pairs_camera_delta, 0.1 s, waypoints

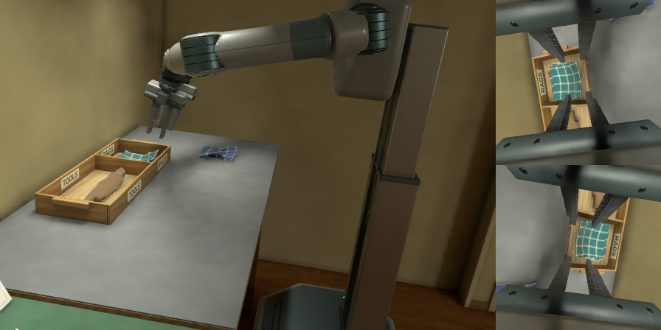R -298 -146 1657, -37 90 24, -93 -38 0, 35. L -311 -112 1561, -33 82 46, 93 37 0, 36. Base. Camera 604, 10 -94 -34

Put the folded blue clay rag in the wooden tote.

R: position x=+24 y=-3 z=+23 rotation rx=+0.0 ry=-0.1 rz=+0.3 grip=+4 | L: position x=+24 y=-3 z=+23 rotation rx=-0.1 ry=-0.1 rz=+0.3 grip=+3 | base forward=+0 left=+0 turn_left=+0.0
